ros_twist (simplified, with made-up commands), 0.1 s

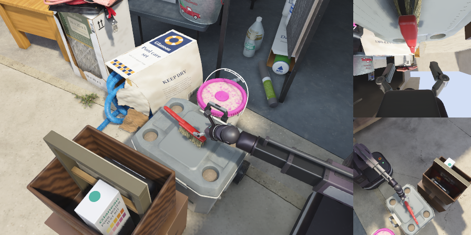R 127 -832 579, -12 -80 -59, 99 -14 -1, 70. Camera 743 -475 1577, -48 -38 -79, -62 79 -1

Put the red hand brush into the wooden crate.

twist: {linear: {x: 0.000, y: 0.001, z: -0.100}, angular: {x: 0.00, y: 0.00, z: 0.00}}
gripper: {position: 0.070}
